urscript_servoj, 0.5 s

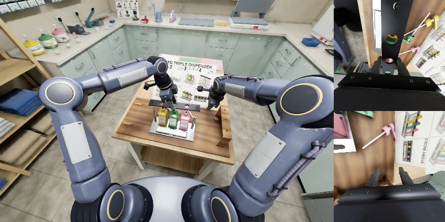R joints -11 26 -12 95 -25 40 -67, 558 -248 145, 36 -3 -93, 92 -16 36, 55. L joints 2 45 50 79 -33 74 -48, 481 -30 215, -5 -34 -94, 99 -15 0, 41. Torso joints 523. Base. Camera 50 0 673, 64 1 -77, 1 -100 0
servoj([-0.1868, 0.4551, -0.2121, 1.6618, -0.4327, 0.6904, -1.1708]) # right
rq_move(128) # right
servoj([0.0400, 0.7811, 0.8781, 1.3734, -0.5726, 1.2972, -0.8458]) # left
rq_move(160) # left
set_torso([0.523])
set_base([0.000, 0.000, 0.0000])

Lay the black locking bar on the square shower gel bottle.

servoj([0.0525, 0.8246, 0.8755, 1.4025, -0.5906, 1.2607, -0.9120]) # left
rq_move(182) # left
set_base([0.000, 0.000, 0.0001])
